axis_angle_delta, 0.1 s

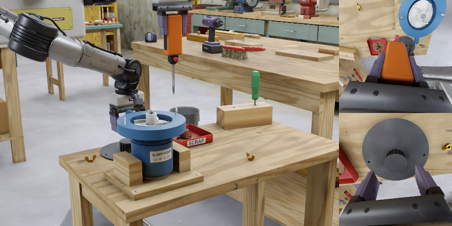R 299 182 87, 0 0 -100, 5 -100 0, 75. L 475 240 390, 0 0 -100, -22 -98 -1, 42. Base. Camera 1582 -454 526, -82 50 -27, 53 85 -2

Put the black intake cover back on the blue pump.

right position: -0.1 0.0 -1.5; rotation: 0.00 0.00 -1.00 2.5
left position: 2.4 -4.5 1.4; rotation: -0.37 -0.90 -0.23 0.2; gripper: 3.2
